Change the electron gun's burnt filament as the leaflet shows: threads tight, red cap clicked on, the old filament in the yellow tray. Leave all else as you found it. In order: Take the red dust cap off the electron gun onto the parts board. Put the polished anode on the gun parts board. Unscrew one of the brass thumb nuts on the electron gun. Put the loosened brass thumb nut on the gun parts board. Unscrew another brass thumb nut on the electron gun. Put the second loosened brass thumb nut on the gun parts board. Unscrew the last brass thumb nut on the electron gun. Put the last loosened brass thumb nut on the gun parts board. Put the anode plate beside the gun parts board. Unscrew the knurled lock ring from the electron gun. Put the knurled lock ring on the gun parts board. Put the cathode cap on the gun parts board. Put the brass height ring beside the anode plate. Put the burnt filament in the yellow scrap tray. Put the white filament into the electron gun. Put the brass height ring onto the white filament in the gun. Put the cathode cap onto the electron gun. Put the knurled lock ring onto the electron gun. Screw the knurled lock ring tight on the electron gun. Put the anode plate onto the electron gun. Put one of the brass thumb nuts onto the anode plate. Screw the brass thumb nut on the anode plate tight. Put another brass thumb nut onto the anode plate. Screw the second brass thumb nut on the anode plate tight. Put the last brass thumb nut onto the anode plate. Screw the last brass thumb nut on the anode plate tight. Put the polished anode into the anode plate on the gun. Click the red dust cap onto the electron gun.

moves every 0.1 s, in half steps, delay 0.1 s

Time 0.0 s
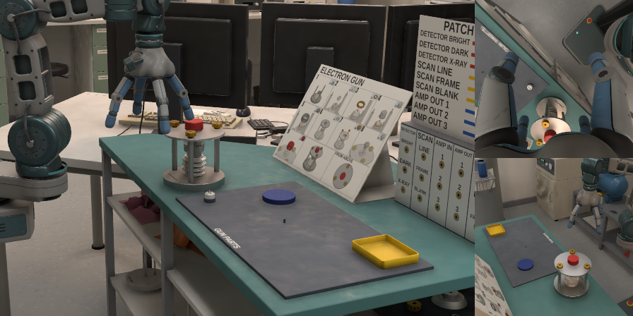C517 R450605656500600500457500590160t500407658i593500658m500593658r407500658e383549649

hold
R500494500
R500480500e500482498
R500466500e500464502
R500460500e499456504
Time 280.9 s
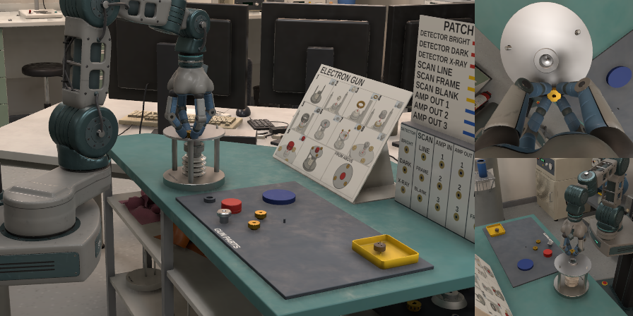C517 R471622693500600500539500408020t500481657i519500657m500520657r481500657e421541643

hold
hold
R500498500500500500500t500510495i484500492m500484492r515500492
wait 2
Rt500505498i492500497m500492497r508500497
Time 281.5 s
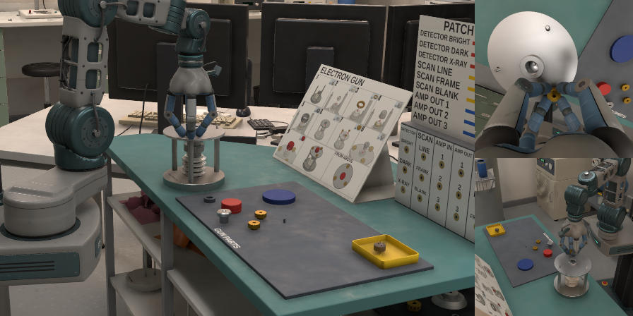C517 R471622693500600500509500400020t500481657i520500657m500520657r481500657e420541644

R500498498500494500500t500501500i499500500m500499500r501500500
R500498498500478500500t500498500i502500500m500502500r498500500
R500500500500456500500t500496500i504500500m500504500r496500500
R500500500500424500500t500492499i508500499m500508499r492500499
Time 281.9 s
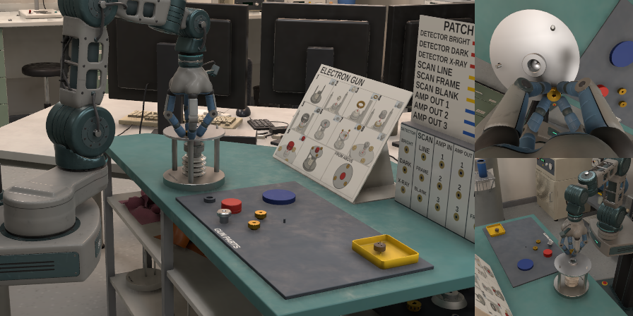C517 R471621693500600500520500402024t500479658i522500658m500522658r479500658e420541644

R500500500500400500500t500492499i508500499m500508499r492500499
R500500498500388500500t500495500i505500500m500504500r495500500
R500500498500386500500t500499500i501500500m500501500r499500500
R500500500500386500500
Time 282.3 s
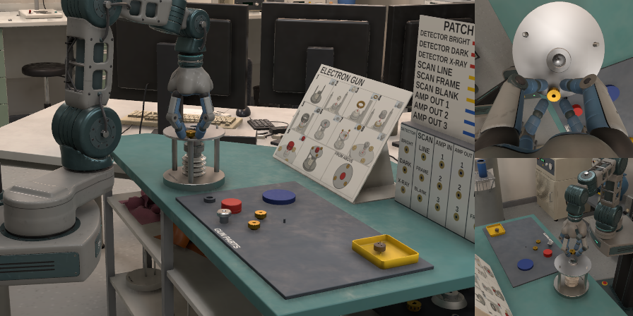C517 R471622693500600500580500440039t500471657i529500657m500529657r471500657e422541641

R500500500500386500500
R500500500500386502500
R500498498500386502500
R502500500500386500500
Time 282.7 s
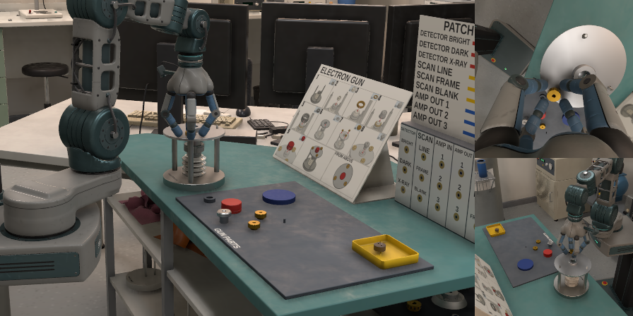C517 R471622693500600500598500519038t500472657i528500657m500529657r472500657e426541638

R502500500500386500500
R500500500500386500500
R500500500500386500500
R500500500500388500500
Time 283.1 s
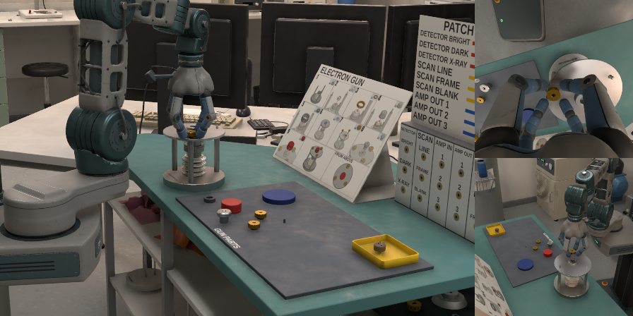C517 R471622693500600500551500586038t500472657i528500657m500529657r472500657e430541635

R500500500500388500500
R500500498500386500500e511500492
R500498498500386500500
R500498500500386500500
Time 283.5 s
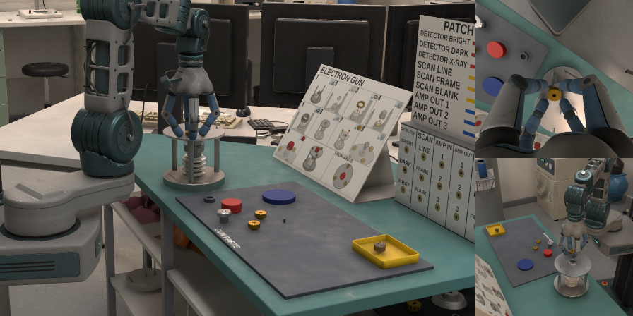C517 R471622693500600500471500596038t500472657i528500657m500529657r472500657e433541633

R500500500500386500500
R500500500500386500500
R500500500500386500500
R500500500500386500500
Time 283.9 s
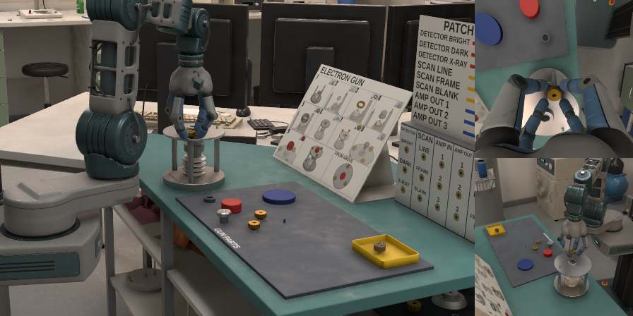C517 R471621693500600500410500543038t500472657i528500657m500529657r472500657e437541631

R500500500500386500500
R500500500500386500500
R500500500500394500500
R500500498502434500500
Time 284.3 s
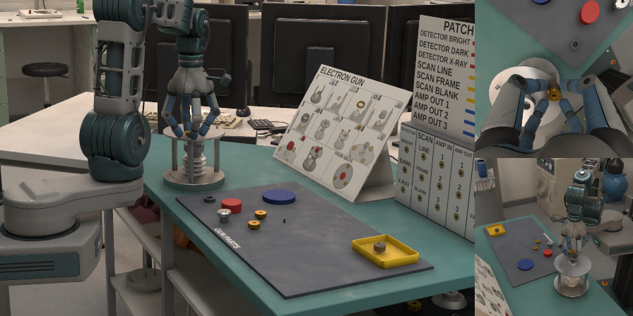C517 R471622693500600499407500462038t500472657i528500657m500529657r472500657e440541630

R500498500502474500500
R498498500500496500500
R500500500
hold
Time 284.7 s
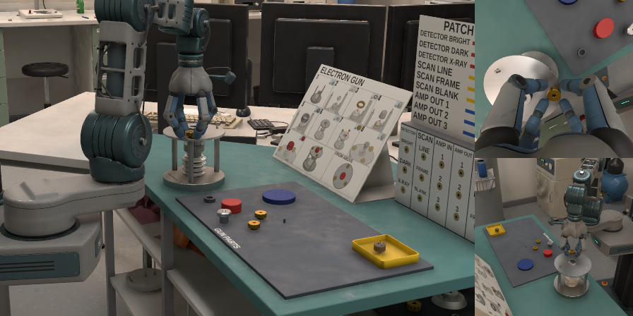C517 R471621693500600500417500444038t500472657i528500657m500529657r472500657e441541629

Rt500511500i488500500m500488500r511500500
hold
R500500500500504500500t500508500i492500500m500491500r508500500
R500500500500510500500t500502498i495500497m500495497r505500497
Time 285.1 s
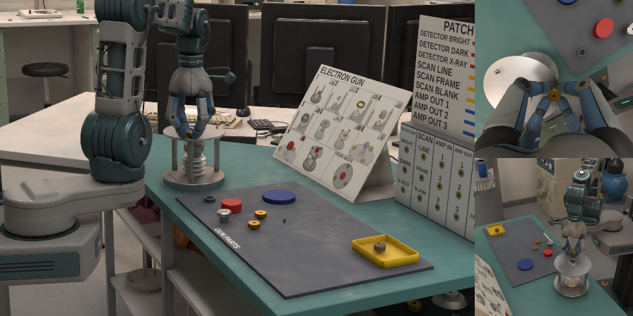C517 R471621693500600500417500445023t500480658i521500658m500521658r479500658e441541629

R500500500500518500500t500505496i490500494m500490494r511500494
R500500500500528500500t500509495i485500492m500485492r515500492
R500498500500552500500t500508496i486500493m500486493r514500493
R500498500500584500500i487500493
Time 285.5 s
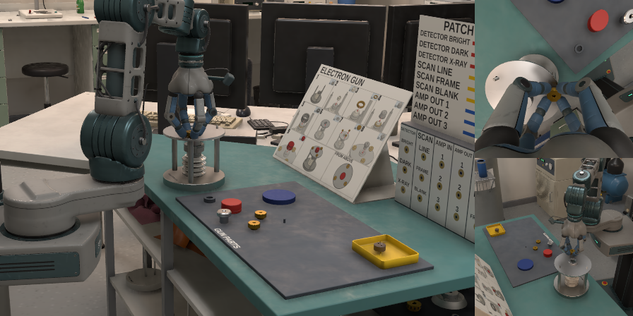C517 R471622693500600500408500460021t500480656i520500657m500520657r480500657e441541629

R500498500500606500500
R500498500500614500500
R500498500500614500500e478498511
R500498500500614500500
